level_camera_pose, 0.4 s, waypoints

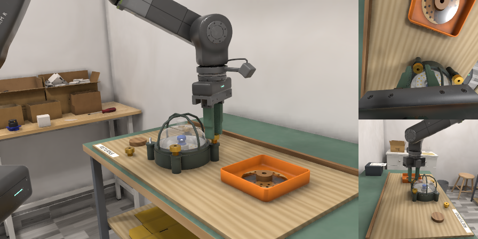R 70 217 740, 0 100 0, -53 0 -85, 31. Camera 298, -1 24 97, 100 5 0
R518554435500600500447500415031

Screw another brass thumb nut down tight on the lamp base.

R518552435500600500526500403031
